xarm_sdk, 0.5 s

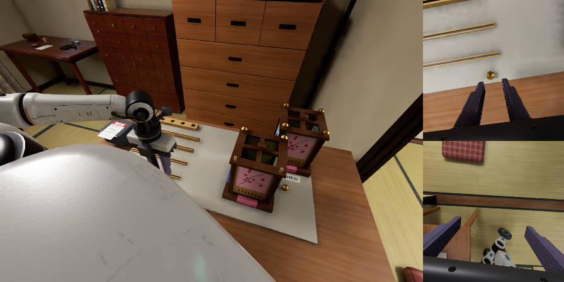R 400 -570 501, 0 0 -100, -91 -41 0, 128. L 248 433 128, 0 0 -100, 46 -89 0, 35. Base. Head 46 45. Camera 126 59 622, 49 52 -70, 73 -69 0
right.set_servo_cartesian([399.9, -570.3, 501.0, -180.0, -0.1, -65.9])
right.set_gripper_position(850)
left.set_servo_cartesian([247.9, 433.0, 127.6, 179.8, 0.0, 27.5])
left.set_gripper_position(230)
base.move(0.0, 0.0, 0.0)
head.move(46.5, 44.7)

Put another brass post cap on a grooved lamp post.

right.set_servo_cartesian([400.5, -570.3, 501.1, -180.0, -0.3, -65.8])
left.set_servo_cartesian([237.8, 439.8, 54.6, 180.0, -0.1, 27.6])
head.move(46.3, 44.7)
